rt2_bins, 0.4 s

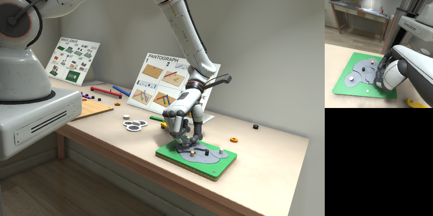R 262 -440 26, -25 -26 -93, -79 62 4, 0, tips 25 52 154, 26 80 156, 9 63 90, -14 60 80, -31 59 73. Base. Camera -452 -453 369, 94 15 -30, 19 -98 9

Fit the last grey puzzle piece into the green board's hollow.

0 128 128 123 128 128 128 255 128 128 128 128 128 128 128 128 128 128 128 128 128 128 128 128 128 128
